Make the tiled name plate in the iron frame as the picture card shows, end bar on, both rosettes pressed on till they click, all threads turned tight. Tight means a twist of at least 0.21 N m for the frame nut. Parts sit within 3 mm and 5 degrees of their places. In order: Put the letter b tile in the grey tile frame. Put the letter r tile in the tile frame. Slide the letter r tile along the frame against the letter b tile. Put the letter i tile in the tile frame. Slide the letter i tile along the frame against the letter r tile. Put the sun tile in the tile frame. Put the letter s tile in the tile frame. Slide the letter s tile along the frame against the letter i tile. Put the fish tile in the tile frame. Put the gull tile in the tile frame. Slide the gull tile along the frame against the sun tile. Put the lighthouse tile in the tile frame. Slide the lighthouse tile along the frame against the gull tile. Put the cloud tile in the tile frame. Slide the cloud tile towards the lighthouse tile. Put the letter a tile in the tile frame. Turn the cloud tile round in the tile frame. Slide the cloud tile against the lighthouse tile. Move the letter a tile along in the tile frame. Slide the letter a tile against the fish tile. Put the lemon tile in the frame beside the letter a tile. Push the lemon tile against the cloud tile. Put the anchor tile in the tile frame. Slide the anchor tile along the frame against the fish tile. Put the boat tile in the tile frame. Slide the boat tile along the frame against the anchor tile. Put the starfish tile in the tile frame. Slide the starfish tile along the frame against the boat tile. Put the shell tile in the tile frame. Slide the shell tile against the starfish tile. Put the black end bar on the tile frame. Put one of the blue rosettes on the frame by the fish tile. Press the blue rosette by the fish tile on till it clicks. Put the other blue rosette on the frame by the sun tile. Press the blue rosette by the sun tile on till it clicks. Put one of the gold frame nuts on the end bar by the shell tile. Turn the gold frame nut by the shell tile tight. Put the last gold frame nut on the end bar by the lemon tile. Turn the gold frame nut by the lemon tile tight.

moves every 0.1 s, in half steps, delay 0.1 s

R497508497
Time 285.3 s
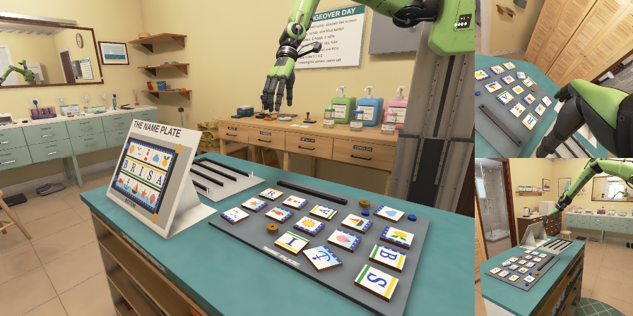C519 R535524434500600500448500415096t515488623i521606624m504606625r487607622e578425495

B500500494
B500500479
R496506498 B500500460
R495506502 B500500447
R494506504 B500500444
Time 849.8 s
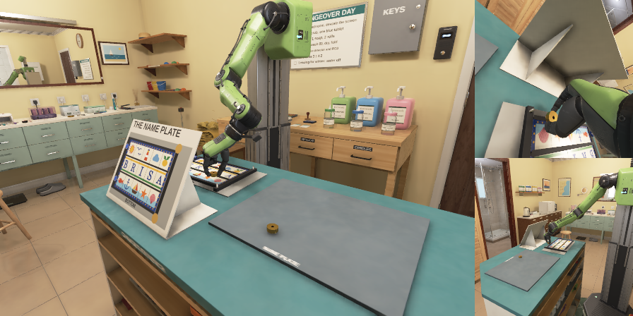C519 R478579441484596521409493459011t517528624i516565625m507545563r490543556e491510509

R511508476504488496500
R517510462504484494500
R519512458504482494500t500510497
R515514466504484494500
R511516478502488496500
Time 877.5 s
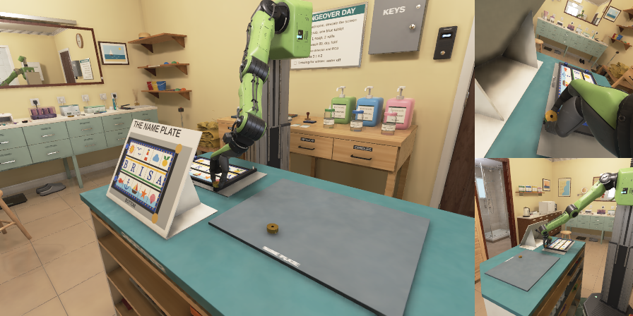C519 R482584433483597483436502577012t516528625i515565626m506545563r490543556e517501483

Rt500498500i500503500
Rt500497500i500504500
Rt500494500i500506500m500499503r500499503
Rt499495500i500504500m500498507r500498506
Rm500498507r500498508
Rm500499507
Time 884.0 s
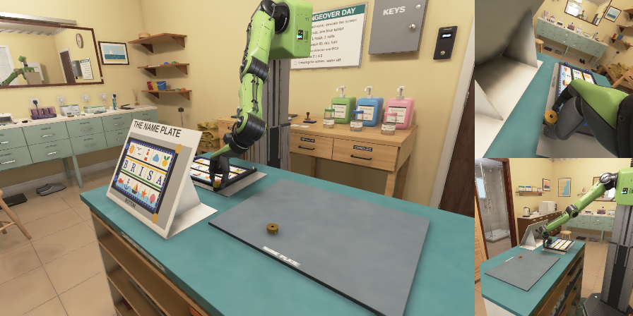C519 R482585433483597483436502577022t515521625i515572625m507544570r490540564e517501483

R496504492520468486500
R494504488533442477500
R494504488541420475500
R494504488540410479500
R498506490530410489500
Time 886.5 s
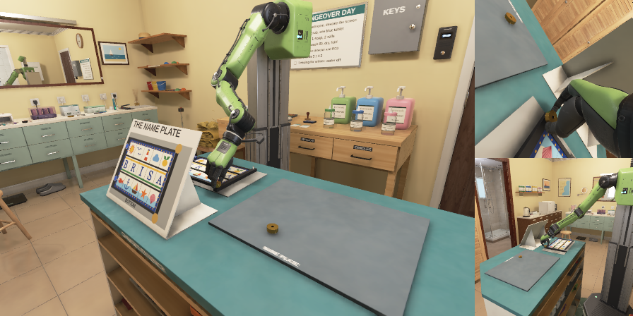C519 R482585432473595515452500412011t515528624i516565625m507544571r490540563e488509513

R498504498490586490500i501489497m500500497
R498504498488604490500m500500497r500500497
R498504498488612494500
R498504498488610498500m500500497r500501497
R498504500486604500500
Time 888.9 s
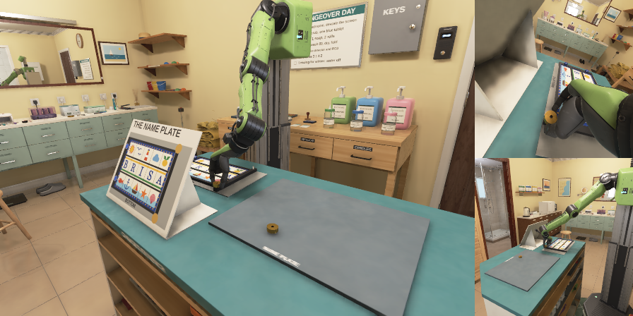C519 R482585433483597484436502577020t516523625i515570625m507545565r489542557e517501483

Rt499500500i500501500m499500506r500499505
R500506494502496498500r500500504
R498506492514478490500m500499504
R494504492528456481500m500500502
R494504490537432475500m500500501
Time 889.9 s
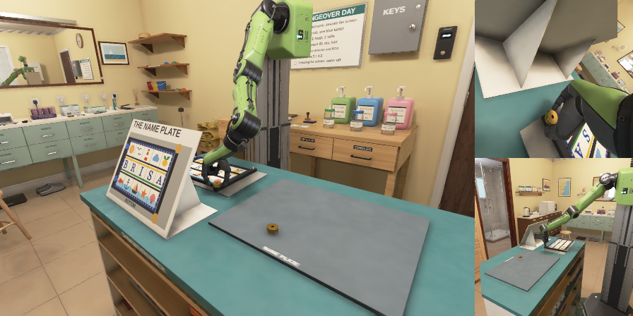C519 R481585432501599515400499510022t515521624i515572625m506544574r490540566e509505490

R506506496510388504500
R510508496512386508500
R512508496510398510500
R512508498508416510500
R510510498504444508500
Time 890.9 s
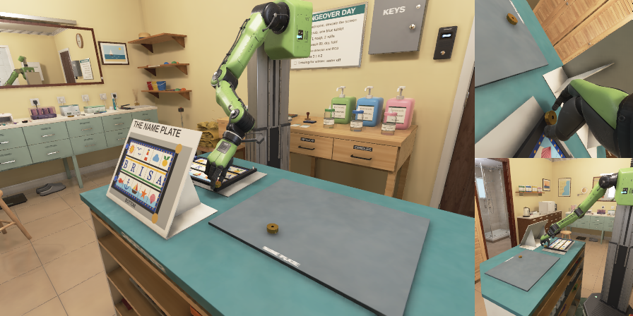C519 R482585432472595514456500410022t515521624i515572625m506544574r490540566e488509513

Rt500511500i500489500
Rt500502500i500496500
Rt501503499i501497499m500500499r500500499
Rt501508497i501492497m500500497r500500497
R504506500500506500500t502511496i502489496
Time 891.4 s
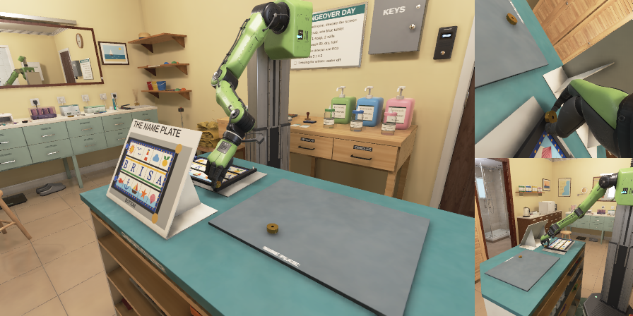C519 R482585432472595514455500411013t515527625i515566626m506544574r490540566e488509513

R502506500496530496500t501511497m500500497r500500497
R500504498494558492500t501513497i501488497m500500497r500500497
R500504498490586490500m500500497
R498504498488604490500i501488497m500500497r500500497
R498504498488612494500m500500497r500501497
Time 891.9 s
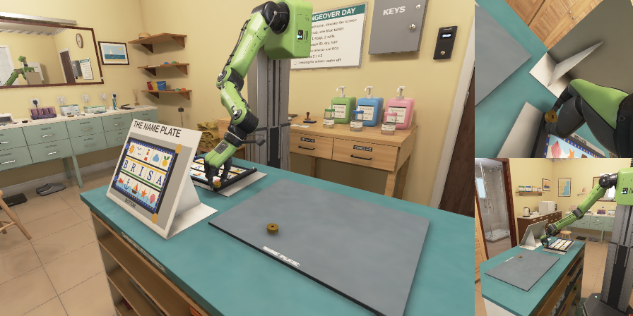C519 R481585432486597519420500440011t515528624i515566625m506544569r490541561e494510508

R498504498488612498500
R498504500486604500500t502512497m500500497r500501498
R498504500484594502500
R500504504474592509500m500500497r500501498
R504504506462594517500
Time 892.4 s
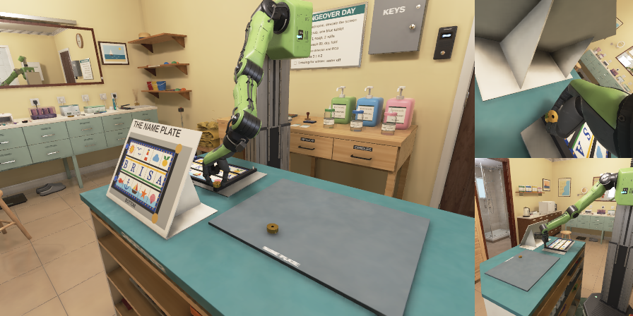C519 R481585432503599510404500529011t514528624i515566625m506544564r490542557e512503487

R506506506461584525500
R506506504463566525500
R504506502474542519500
R500504500488518510500t503511497i502489497m500501500r500501500
Rt503509498i501491498
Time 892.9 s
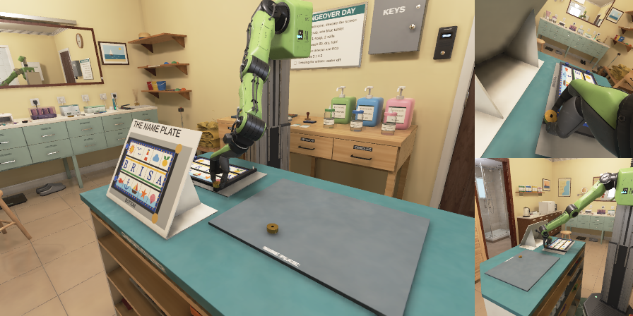C519 R482585433483597484436502576011t514528624i515564625m506544563r490543556e517501483

R498504496500500500500t503506499i501496499
Rt503507499i501494499m500500501r500500501
Rt503509498i501493498
Rt503505499i500496499
Rt501503500i500498500
Rt500499500i500501500m500500499r500500499
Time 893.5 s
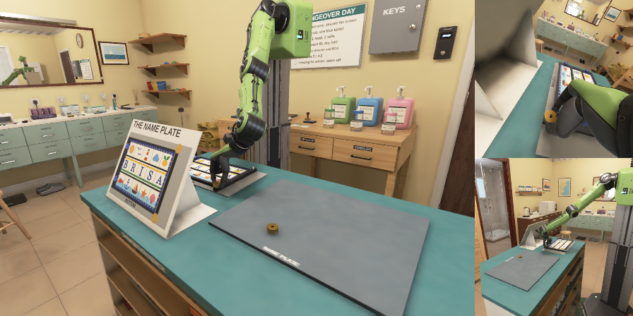C519 R482585433483597483436502577012t514527624i515565625m506544563r490543557e517501483

Rt500499500i500502500
Rt500497500i500503500
Rt500497500i500504500
Rt501496500i500505500m500499504r500499503
Rm500499507r500499505
Rt501498500m500499509r500499505
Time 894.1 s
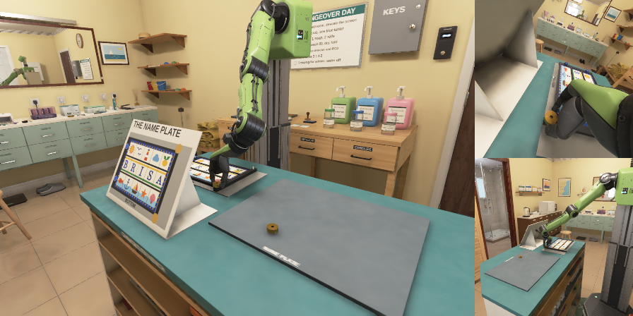C519 R482585433483597483436502577018t513524624i515569625m506544563r490543556e517501483

Rt501499500r500499505
Rm500500504r500499505
R498506494508488494500m500500502r500499504
R496506492520468486500m500501502r500499503
R494504488532442479500
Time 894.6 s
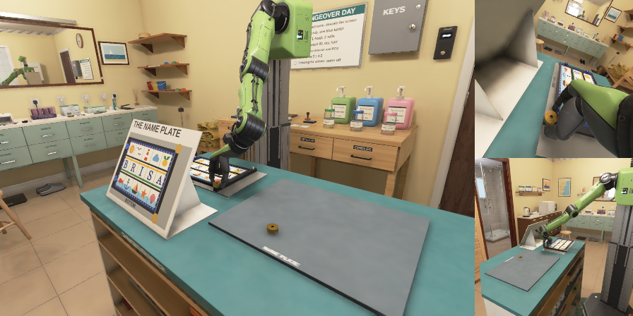C519 R482585433485598485434501575021t515521624i515572625m506543573r490541565e517501483

R494504486541420475500
R496504488540410481500
R498506490532406489500
R502506494522404495500
R504504494516398500500
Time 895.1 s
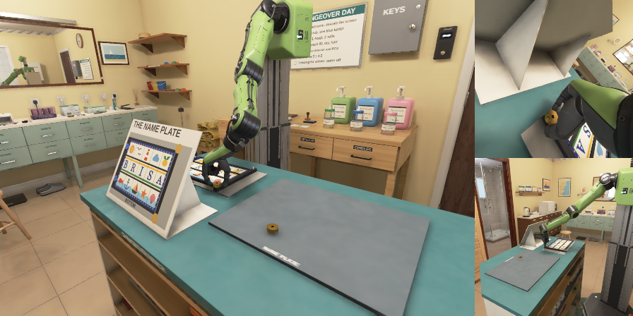C519 R481585432501599513401499516022t515521624i515572625m506544574r490540566e510504489

R506506496512390502500
R508506496512386506500
R512508496512392508500
R512508496510408510500
R510510498506432510500
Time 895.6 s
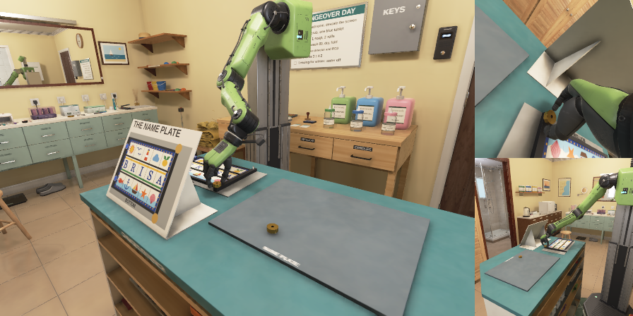C519 R481584432481596519430500429022t515521624i515572625m506544574r490540566e493510509

R508510498502464506500
R506508498500488502500
hold
hold
Rt500506500i500494500
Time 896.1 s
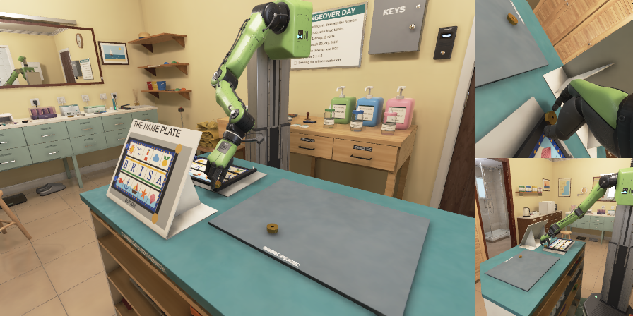C519 R482585432472595514456500410022t515521624i515572625m506544574r490540566e488509513

Rt500512500i500488500
Rt500512500i500488500
Rt500503499i500497499
Rt501507497i501495497m500500498r500500498
R504508500t501511496i502490496m500500497r500500497
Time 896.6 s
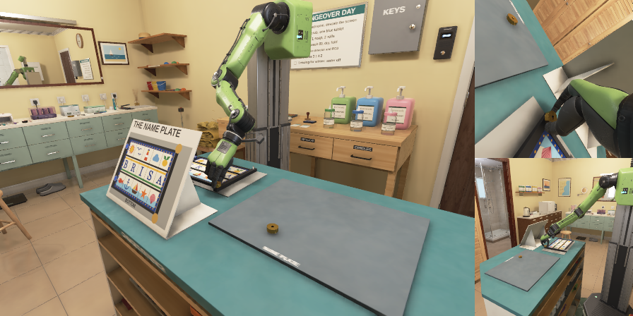C519 R482585432472595514456500410012t515528625i515565626m506544574r490540566e488509513

R504506500498508498500
R502504498496532494500t501512497i501489497m500500497r500500497
R500504498494562492500i501489497m500500497r500500497
R498504498490588490500m500500497
R496506498488606490500m500500497r500500497
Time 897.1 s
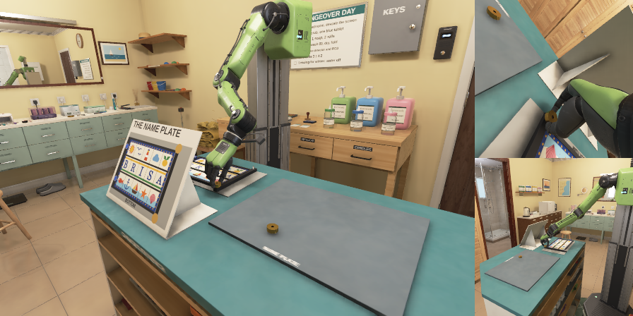C519 R481585432479596517437500422011t515528624i515564625m507544570r490540562e491510510

R496504498488612494500
R498504498488610498500t502512497m500500497r500501497
R498506500486602500500
R498504500482594502500t503512497m500500497r500501498
R502504504472592509500
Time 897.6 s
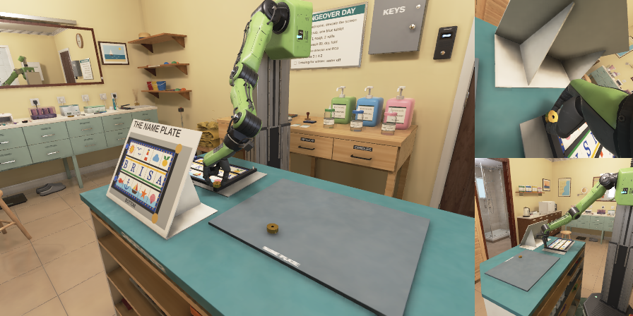C519 R481585432501599515400500506011t513528624i515564625m507544566r490541558e509506491

R504504506462592519500
R506506506461582525500m500501499r500501499
R506506504463566525500
R504506502474540517500
R502506500488518508500
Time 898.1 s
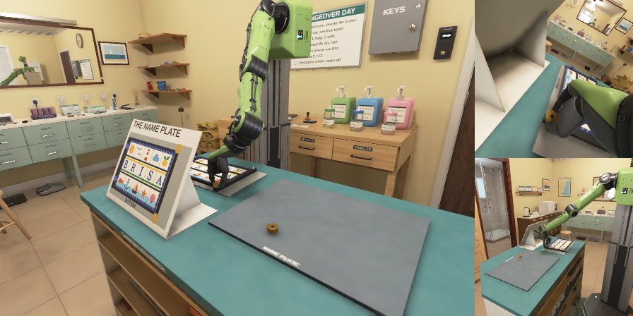C519 R482585433487598487430501572011t515529624i515565625m507545563r490542556e517501483

R500506498498504502500
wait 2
Rt501508498i501493498
Rt500502500i500498500
Rt500499500i500501500
Rt500498500i500503500
Rt500497500i500504500
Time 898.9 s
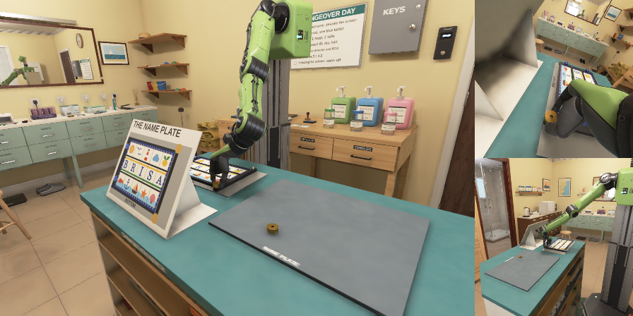C519 R482585433483597483436502577014t515526624i515565625m507545563r490543556e517501483

Rt500496500i500505500m500500501r500500501
Rt500496500m500499505r500499505
Ri500503500m500500506
Rm499500506r500499505
Rm499500506r500499505
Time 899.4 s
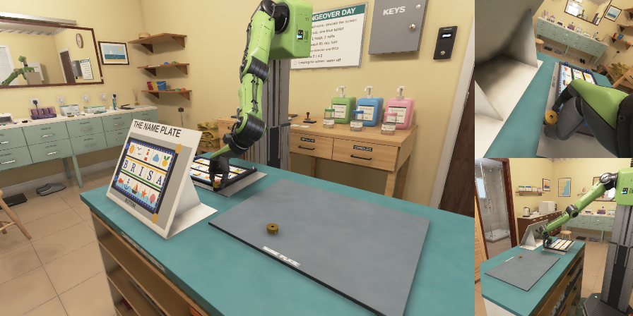C519 R482585433483597483436502577021t515522624i515571625m507545568r490541560e517501483

R500504494504494498500m500500502r500499505
R498504492516476490500m500500502
R494504490528454481500m500500502
R494504488539430475500m500499503
R494504488541412477500m500500502
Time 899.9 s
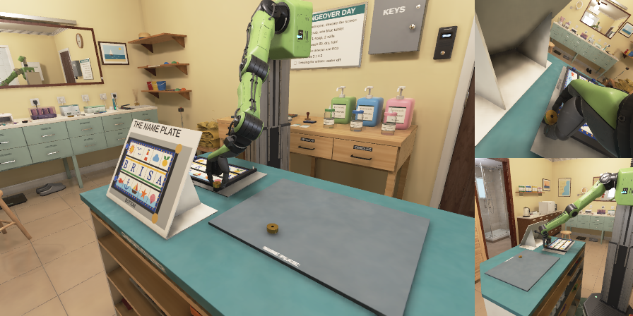C519 R482585433494600494420499560022t515521624i515572625m506544573r490540566e516500483

R496504488534408485500m500500501
R500506492524410493500
R504506494518404498500
R506506496514394502500
R508506496512388504500
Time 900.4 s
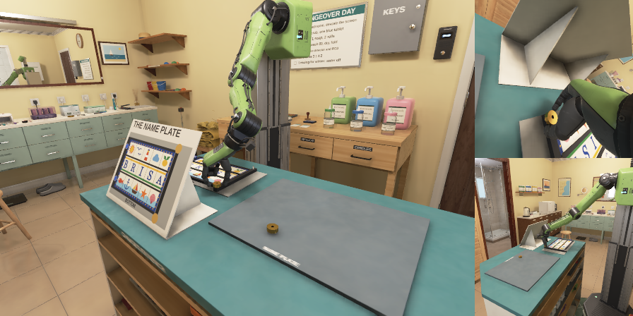C519 R481585432496598519402500481022t515521624i515572625m506544574r490540566e506508495

R510506496512388508500
R510508498510398510500
R510508498508418510500
R510510498504448508500
R508508498502478504500
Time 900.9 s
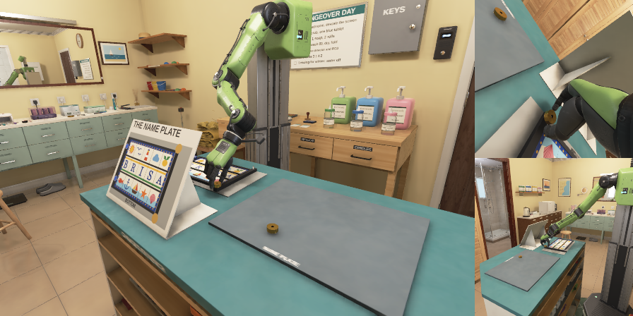C519 R481584432473595515451500413022t515521624i515572625m506544574r490540566e489510512

R506508498
hold
Rt500502500
Rt500510500i500491500
R504508500498500500500t500512500i500490500
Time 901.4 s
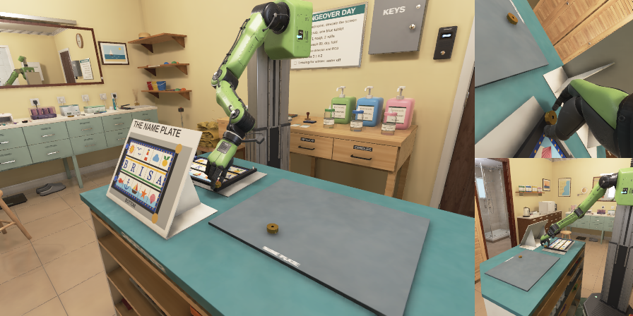C519 R482585432472595515455500410020t515522624i515572625m506544574r490540566e488509513

Rt500510500i501489500
Rt500501499i500500499
Rt501506498i501495498m500500498r500500498
R502508498t501511496i501490496m500500497r500500497
R502506498498520498500
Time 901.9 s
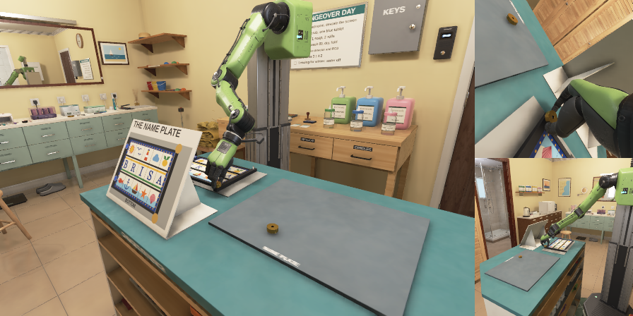C519 R482585432472595514456500410013t515527624i515566625m506544573r490540565e488509513

R500504498496548492500t501513496i502489497m500500497r500500497
R498504496492576490500t501513497m500500497r500500497
R498504496488598490500m500500497
R498504498488610492500m500500497r500500497
R496504498488612496500
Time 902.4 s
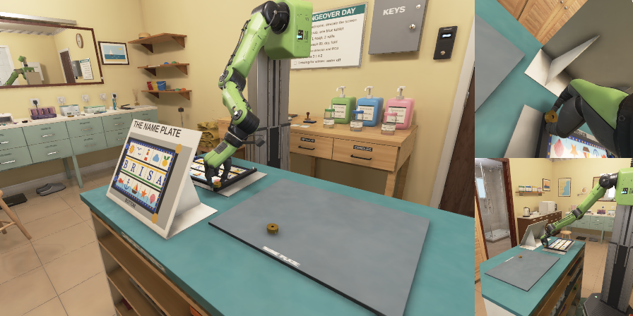C519 R481585432489598519413500450011t513528624i516565624m506544569r490540560e496510506

R498504498488608498500t504513497m500500497r500501497
R498504500484598502500
R500504502478592505500t505513497m500500497r500501498
R502504504466592513500
R504504506460590521500
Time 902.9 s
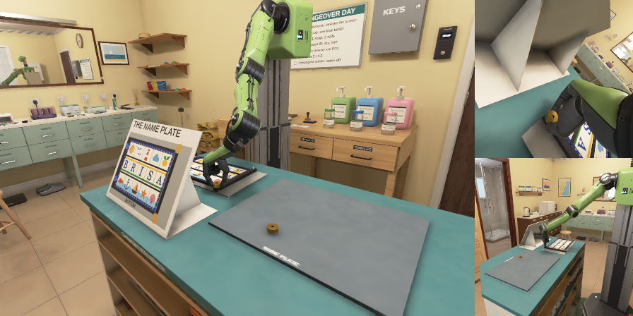C519 R481585432502600506407500537011t513529624i516565624m506544564r490542557e513502486

R506506506461576525500t505512497m500501498r500501499
R504506504469554523500
R502506502482528514500
R500504500494510504500
hold
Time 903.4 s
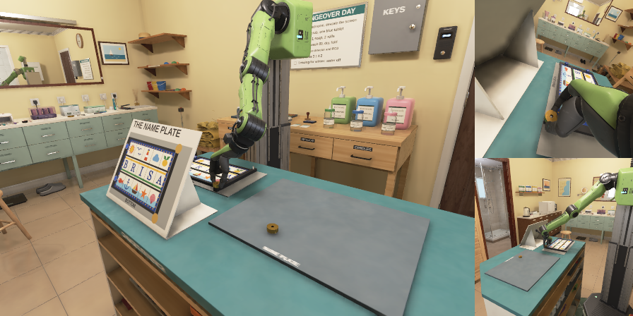C519 R482585433483597483436502577011t516529624i516565624m506545562r490543556e517502484

hold
Rt501508498i500494499
Rt500502500i500499500
Rt500499500i500501500
Rt500498500i500503500
R500506496t500497500i500504500
Rt500497500i500504500
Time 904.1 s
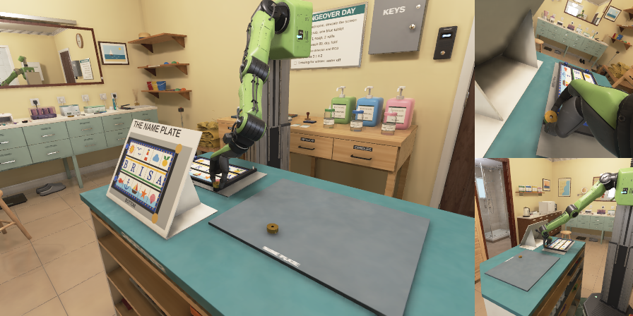C519 R482585433483597483436502577015t516526625i516566625m506545562r490543556e517501483

Ri500501500
Rt500497499i500501500m500499502r500499502
Rt500498500i500501501m500499507r500499505
Ri500502501m500499509r500498508
R500504494504494498500i500502500m500499507r500498506
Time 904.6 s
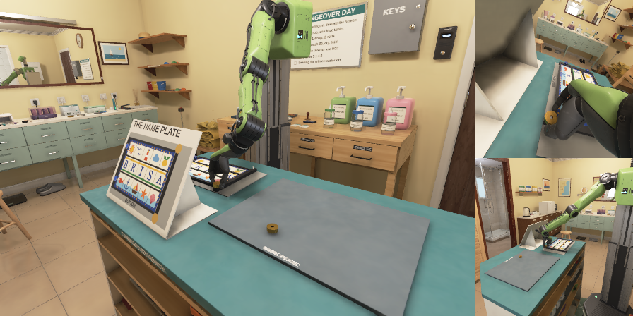C519 R482585433483597483436502577020t516522624i516570625m506544565r490542558e517501483

R498504492516476490500i499502500m500500505r500499505
R494504490528454481500m500500503
R494504488539428475500r500500502
R494506488541412477500
R496506490534408485500m500500501
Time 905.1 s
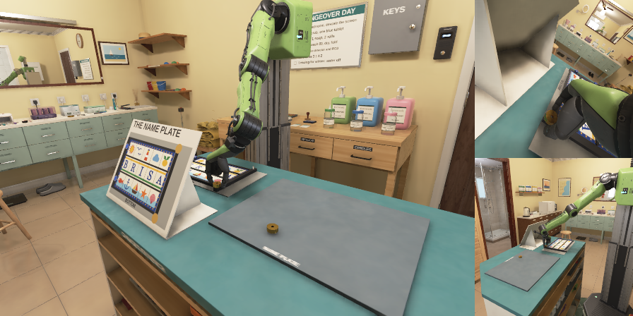C519 R482585433497600498416499554022t516521625i515572626m507543573r490540565e516500483

R500506492524410493500
R504504494518404498500
R506504496514394502500
R506506496512388504500t499500500
R508508496512388508500
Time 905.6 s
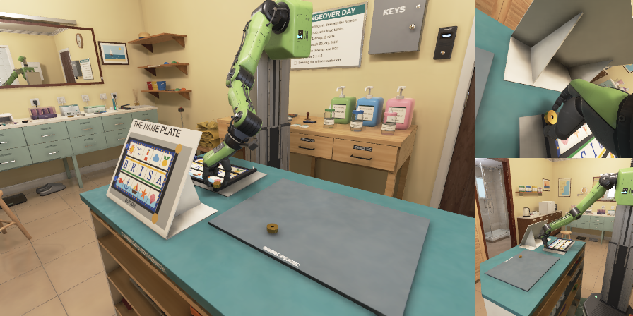C519 R481585433494598519404500471022t516521625i515573626m507543574r490540566e502509499

R512510496510400510500
R512508498508418510500
R510508498504448508500
hold
R506508498500496500500
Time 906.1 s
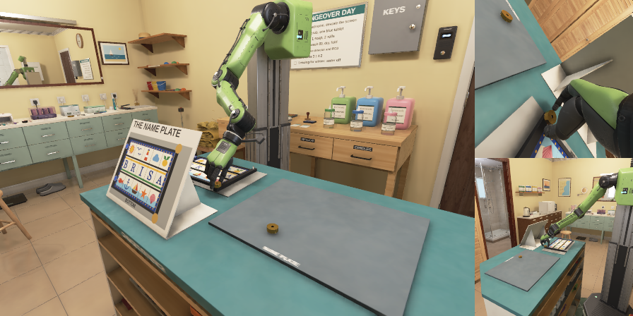C519 R481585432472595515454500411022t515521625i515573626m507543574r490540566e488509513

hold
Rt500503500i500498500
Rt500511500i500489500
Rt500513500i500487500
Rt501505499i501496499
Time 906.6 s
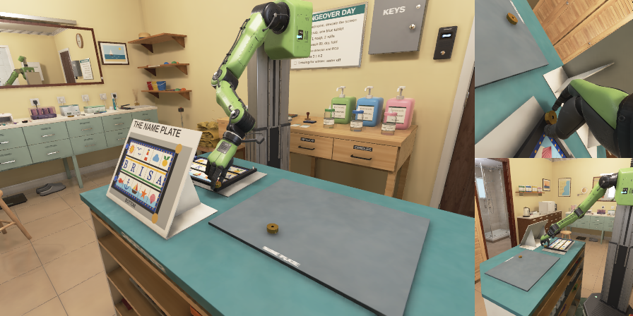C519 R482585432472595514455500411017t515525625i515570626m507543574r490540566e488509513

Rt501508497i501493497m500500498r500501499
Rt502512496i502489496m500500497r500500497
Rt502513496i502488496
R502506498498518496500i502488497m500500497r500500497
R500506498494546492500t501513497m500500497r500500497
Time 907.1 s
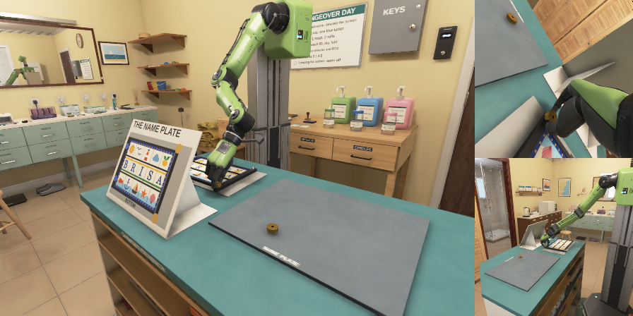C519 R482585432472595515455500411011t515528624i515566625m507543572r490540563e488509513

R500504498490576490500m500500497
R498504498490598490500m500500497r500500497
R496506498488610492500
R496504498488614496500t502513497m500500497r500501497
R498504498488608498500
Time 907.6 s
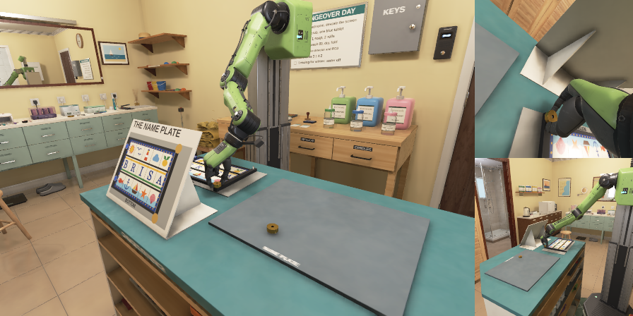C519 R481585432492598519409500459011t514528624i516565625m507544567r490540559e499510502

R498506500486598500500t504513496m500500497r500501498
R500504502478592505500
R502504504466592515500
R504506506459590523500t504513497m500501499r500501499
R504506506461574525500
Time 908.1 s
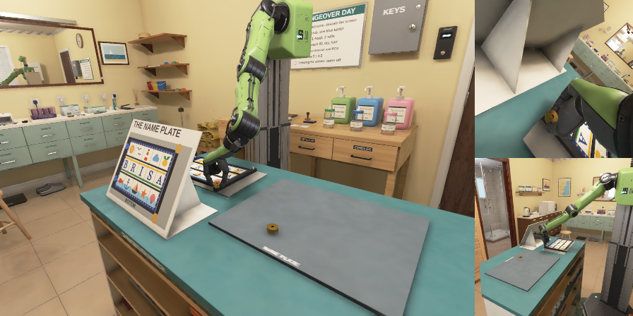C519 R482585433500600502411499545011t514529624i516566625m507544564r490542557e515500483

R504506504468554521500
R502506500482528512500
hold
hold
Rt503512497i501490497r500501500
